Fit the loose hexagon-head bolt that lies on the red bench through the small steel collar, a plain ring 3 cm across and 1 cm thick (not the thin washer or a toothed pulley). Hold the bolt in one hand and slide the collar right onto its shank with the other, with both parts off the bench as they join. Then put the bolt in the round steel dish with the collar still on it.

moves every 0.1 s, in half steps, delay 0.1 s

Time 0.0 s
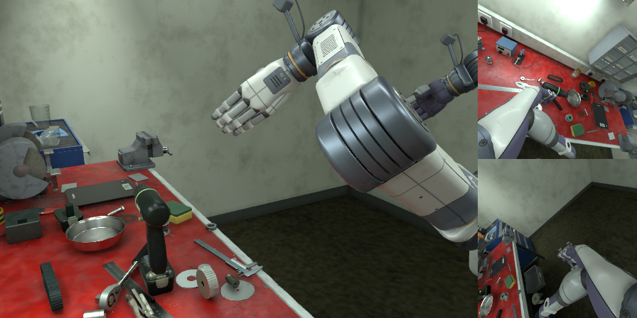C517 R601549514412547495516539590096t515488623i521606624m504606625r487607622l472604602e705543534 L500533453455547576566460564096t515512623i521394624m504394625r487393622l472396602e537526356

hold
R500494500 L500494500
R500480500e500482500 L500480500e500482500
R500462500e500464500 L500462500e500464500
R500450500e500452500 L500450500e500452500
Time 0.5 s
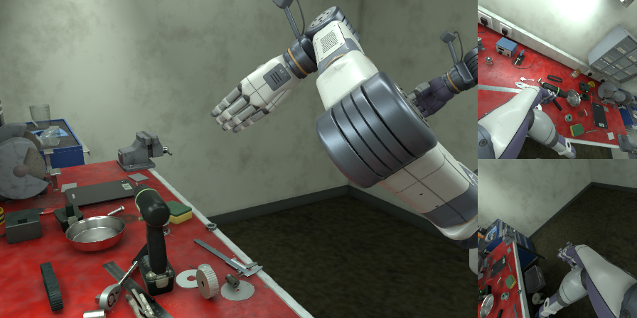C517 R601545514412547495516540590096t515488623i521606624m504606625r487607622l472604602e705539534 L500529454455547576566460564096t515512623i521394624m504394625r487393622l472396602e537523357

R500450500e500452500 L500450500e502452499
R500458500e500456500 L500458500e500456500
R500472500e501466502 L500472500e498468499
hold
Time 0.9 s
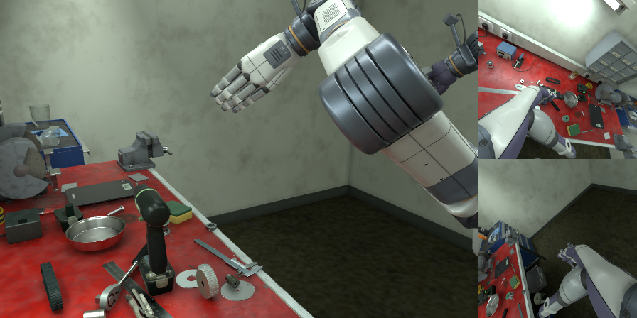C517 R601537514412547495516539590096t515488623i521606624m504606625r487607622l472604602e705531534 L500520453455547576566460564096t515512623i521394624m504394625r487393622l472396602e537514357

R500500500 L500500500
hold
hold
hold
hold
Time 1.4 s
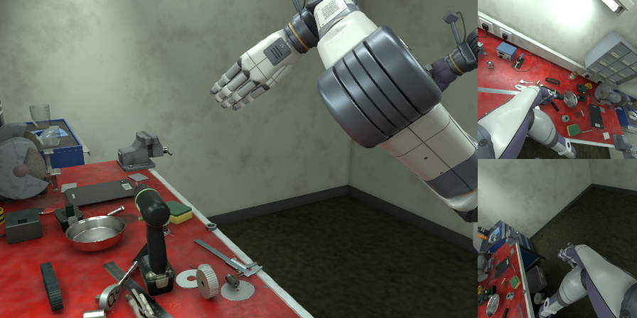C517 R601537514412547495516539590096t515488623i521606624m504606625r487607622l472604602e705530534 L500520453455547576566460564096t515512623i521394624m504394625r487393622l472396602e537514356

B502500504
B506500511
B512500520
B518500529
B523500537
